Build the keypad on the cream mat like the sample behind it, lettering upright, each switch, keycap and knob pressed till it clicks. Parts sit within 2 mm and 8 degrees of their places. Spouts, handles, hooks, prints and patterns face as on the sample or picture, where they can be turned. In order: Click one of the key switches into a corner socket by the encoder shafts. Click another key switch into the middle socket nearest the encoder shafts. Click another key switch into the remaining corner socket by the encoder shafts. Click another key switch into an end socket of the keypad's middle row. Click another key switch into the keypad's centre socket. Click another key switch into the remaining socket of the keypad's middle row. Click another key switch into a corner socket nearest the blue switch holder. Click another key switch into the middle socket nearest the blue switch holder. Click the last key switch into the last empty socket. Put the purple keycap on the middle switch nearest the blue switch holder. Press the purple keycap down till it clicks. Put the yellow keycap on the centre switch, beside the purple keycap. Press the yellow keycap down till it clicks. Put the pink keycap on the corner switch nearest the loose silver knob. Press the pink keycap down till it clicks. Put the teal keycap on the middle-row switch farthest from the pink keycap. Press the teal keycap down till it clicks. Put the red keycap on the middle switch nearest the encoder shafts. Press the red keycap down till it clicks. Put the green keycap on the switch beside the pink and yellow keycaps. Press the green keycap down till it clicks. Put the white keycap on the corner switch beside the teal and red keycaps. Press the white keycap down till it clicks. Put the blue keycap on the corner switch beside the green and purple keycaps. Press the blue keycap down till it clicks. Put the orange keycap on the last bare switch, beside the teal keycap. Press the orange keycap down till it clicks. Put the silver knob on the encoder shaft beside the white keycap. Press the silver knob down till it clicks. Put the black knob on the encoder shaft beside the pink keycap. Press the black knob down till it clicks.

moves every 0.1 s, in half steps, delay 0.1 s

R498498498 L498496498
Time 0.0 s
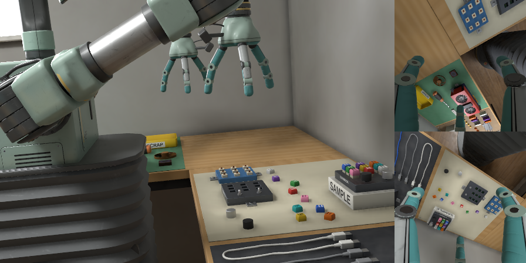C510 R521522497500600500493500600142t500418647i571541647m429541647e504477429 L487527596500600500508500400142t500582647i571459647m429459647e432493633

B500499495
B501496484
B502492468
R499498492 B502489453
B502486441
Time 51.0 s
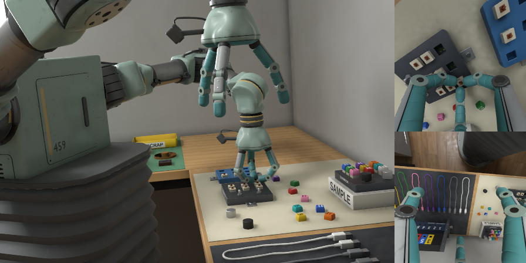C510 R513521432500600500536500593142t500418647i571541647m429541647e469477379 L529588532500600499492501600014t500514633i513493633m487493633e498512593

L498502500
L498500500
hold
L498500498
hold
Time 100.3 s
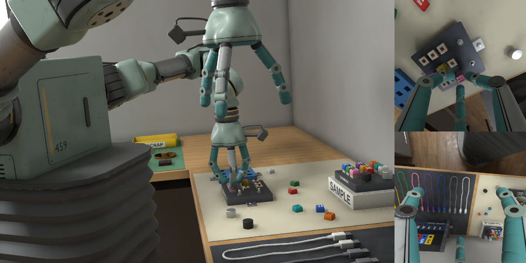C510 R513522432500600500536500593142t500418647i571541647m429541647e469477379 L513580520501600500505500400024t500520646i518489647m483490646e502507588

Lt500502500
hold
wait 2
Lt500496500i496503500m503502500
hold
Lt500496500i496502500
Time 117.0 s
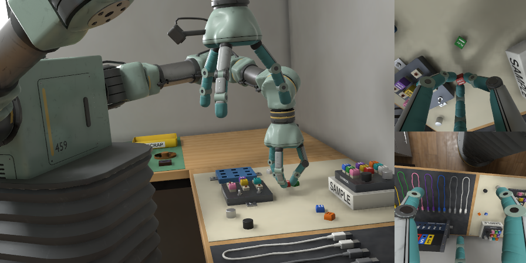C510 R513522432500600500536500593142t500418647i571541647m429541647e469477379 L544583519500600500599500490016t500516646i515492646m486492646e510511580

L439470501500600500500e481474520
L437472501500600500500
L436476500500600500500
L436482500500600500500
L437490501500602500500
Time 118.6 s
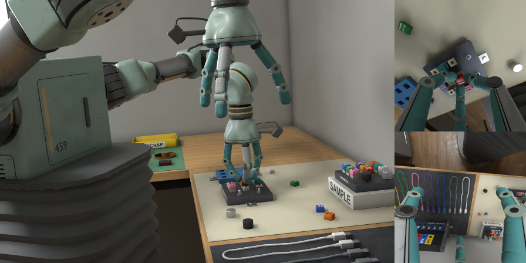C510 R513522432500600500536500593142t500418647i571541647m429541647e469477379 L522580520500600500508500400016t500516646i515492646m486492646e503507587

L498512500
L498512500
L498508500
hold
hold
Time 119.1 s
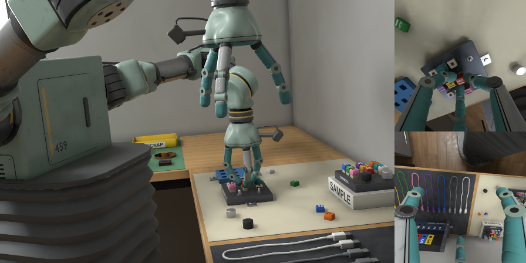C510 R513522432500600500536500593142t500418647i571541647m429541647e469477379 L522583520500600500510500401016t500516646i515492646m486492647e504508587

hold
Lt500496499i494503498m507502497
L498496498t500499499i498501499m502501499
Lt500501500i501500500m499500500
L498494498t500502500i502499500m498499500
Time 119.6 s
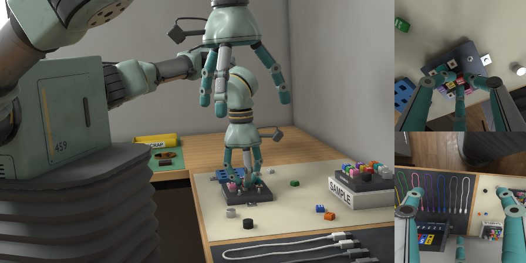C510 R513522432500600500536500593142t500418647i571541647m429541647e469477379 L522583520500600499510500401018t500516646i516491646m486491647e504508587

L496484500t500503500i503498500m497498500
L496474500t500503500
L496474500t500503500i501499500m497498500
Lm498499500
Lt500502500i501500500
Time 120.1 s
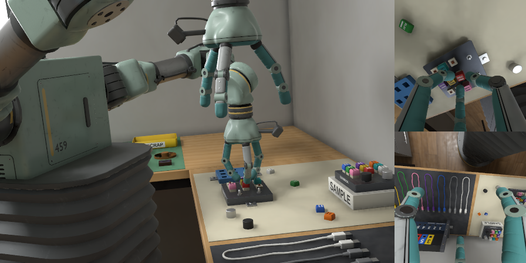C510 R513522432500600500536500593142t500418647i571541647m429541647e469477379 L522580520500600499510499401025t500520646i518490646m482489647e503507587

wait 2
Li500499500
Lt500496500i496502500m504503500
hold
Li496502500m505503500
Lt500496501i496502500m505503500
Li496502500m505503500
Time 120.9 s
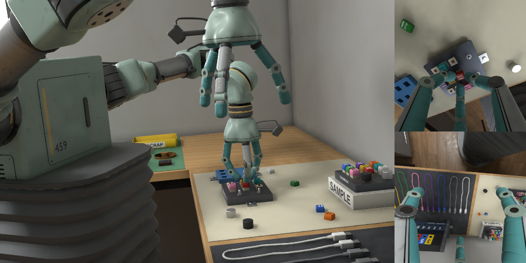C510 R513522432500600500536500593142t500418647i571541647m429541647e469477379 L522579520500600499510499401020t500518646i516491647m485491647e503507587

Lt500496500i496502500m505503500
Lt500494500i496503500m505503500
Lt500494500i496503500m505503500
Lt500495500i496503500m505503500
Lt500494500i495502500m505503500
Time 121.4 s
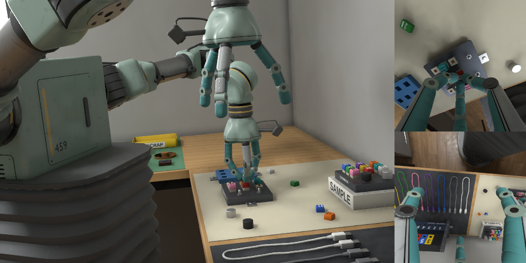C510 R513522432500600500536500593142t500418647i571541647m429541647e469477379 L522579520500600499510499401005t500511647i510494647m492495647e503507587

L498508500t500494500i495502500e505498495
L498526500502500500500t500495498i494503497m507504496
L498532500t500494497i493504496
L498532500t500488494i486508492m514508491
L500518502t500472481i468518472m534520471
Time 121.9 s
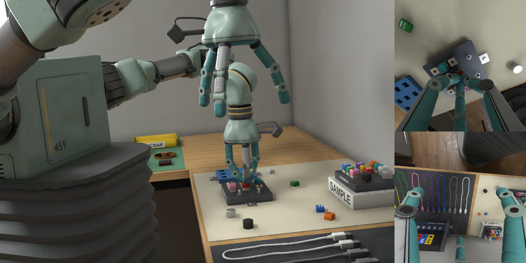C510 R513521432500600500536500593142t500418647i571541647m429541647e469477379 L521580520500600500510500401000t500508648i507496647m495497647e504506587

L500502502t500461466i457524449m544526447
L500492504t500460462i457525444m545526442
Lt500460463
Li457523445
Lt500461464i457523446m542525444
